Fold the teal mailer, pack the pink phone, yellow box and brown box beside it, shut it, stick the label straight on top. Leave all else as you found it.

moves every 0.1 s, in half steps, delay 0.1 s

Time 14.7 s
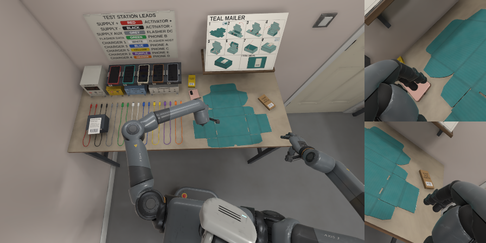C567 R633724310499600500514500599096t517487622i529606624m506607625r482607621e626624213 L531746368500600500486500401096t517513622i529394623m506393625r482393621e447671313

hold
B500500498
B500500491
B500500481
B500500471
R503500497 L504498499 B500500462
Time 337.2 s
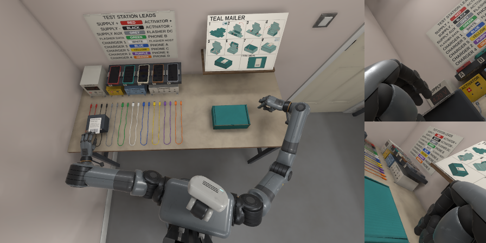C567 R617741380461588526426453548000t523543581i523547624m506544575r487540567e623731280 L353760340493551586504586449036t517480624i526427624m506427625r485427621e393681271

L496502524501500501500
hold
L500500500
hold
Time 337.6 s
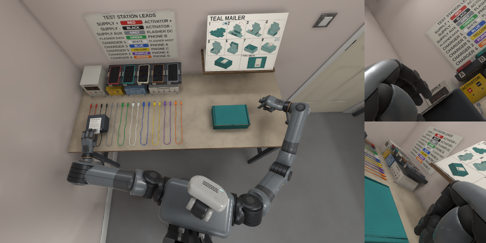C567 R617741380461588526426453548000t523543581i523547624m506544575r487540567e623731280 L352761345493550586504587450036t517480624i526427624m506427625r485427621e393683273

Lt500496500i500502500m500503500r500502500
L499502504t500494500i500504500m500506500r500504500
L499502507i500504500r500504500
L500502508t500495500i500504500m500506500r500504500
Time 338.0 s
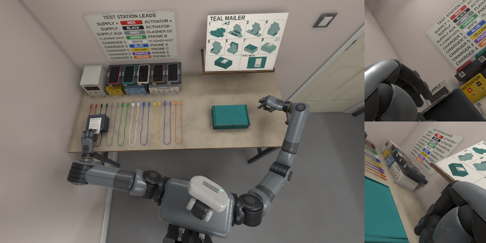C567 R617741379461588526426453548000t523543581i523547624m506544575r487540567e623731280 L352761345493550586503587450029t517476624i526430624m506431625r485430621e393683274

Lt500496500i500504500m500506500r500504500
Lt500496500i500504500m500506500r500504500
Lt500495500i500504500m500506500r500504500
Lt500495500i500504500m500506500r500504500
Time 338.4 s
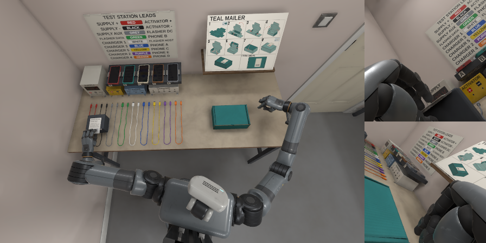C567 R617741380461588526426453548000t523543581i523547624m506544575r487540567e623731280 L352761346493550586503587450018t517471624i525435624m506438625r486435621e393683274

Lt500495500i500504500m500501499r500504500
Lt500495500i500504500r500504500
Lt500495500i500504500r500504500
Lt500495500i500499500r500504500
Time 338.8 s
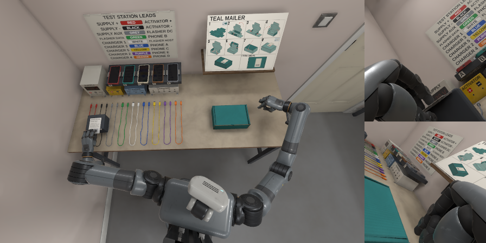C567 R617741379461588526426453548000t523543581i523547624m506544575r487540567e623731280 L352761346493550586503587450010t517465624i525439625m506439625r486439621e393683274

Lt500495500i500499500r500504500
Li500501500r500504500
Lt500496498i500505499m500502499r500501500
Lt501496498r500502499
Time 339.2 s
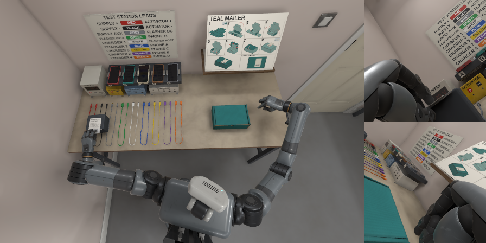C567 R617741379461588526426453548000t523543581i523547624m506544575r487540567e623731280 L352761346493550586503587450004t517459624i525439625m506439625r486443621e393683274

Lt501495498i499506499m500503500
L500500500m500503500r500501500
L500488500503500500500
L499474501504500499500
L499464501506500500500t500495498i500505498r500501499
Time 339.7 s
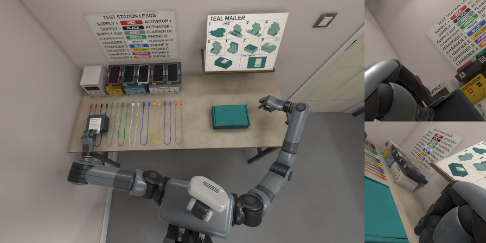C567 R617741379461588526426453548000t523543581i523547624m506544575r487540567e623731280 L352760346493549587503587451000t517458623i525441625m506441625r487443621e393683274

L499458501506500500500t500494498m500502499
L499452501506500500500t500493498i500504498
L500450503506500500500t501493498i500504499
L500450503507500501500i500505499m500503499
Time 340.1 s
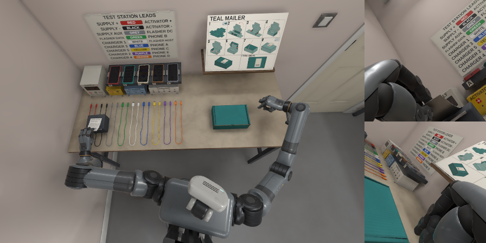C567 R617741379461588526426453548000t523543581i523547624m506544575r487540567e623731280 L352751347493546589504589454000t517456622i524443624m506442624r487444620e394678269

L500448506t501492497i500506498
L500442506506500500500t501491496i499507497m500504498
L499444504506500500500t501489496i499507497m500504498
L500464503i499508497m500505498
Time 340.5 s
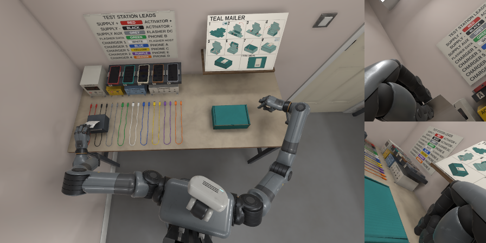C567 R617741380461588526426453548000t523543581i523547624m506544575r487540567e623731280 L352740348492542590503591458000t517456622i524443624m506442624r487444620e396673263

Lt502488495
Lt502487495i499509497
Lt502486494m500505498r500501500
L504498504
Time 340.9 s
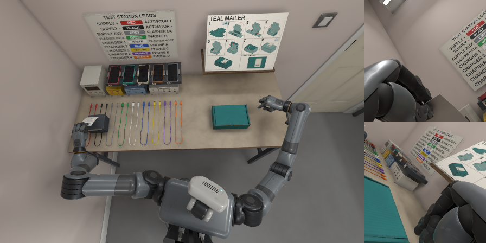C567 R617741380461588526426453548000t523543581i523547624m506544575r487540567e623731280 L352735349493541591503591459000t517455622i524443624m506442624r487444620e397671261

L533488529
L561480557500498500500
L580476570500496500500
L586476570
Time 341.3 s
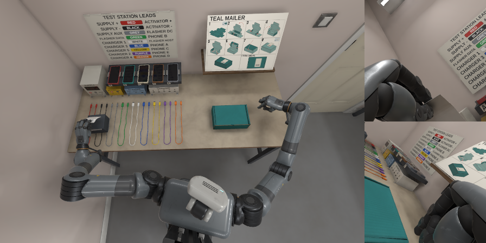C567 R617741379461588526426453548000t523543581i523547624m506544575r487540567e623731280 L358733355492541591503591459000t517455622i524444624m506442624r487445620e398670259

L584478563
L585480559
L590484551
L592486546500500500500
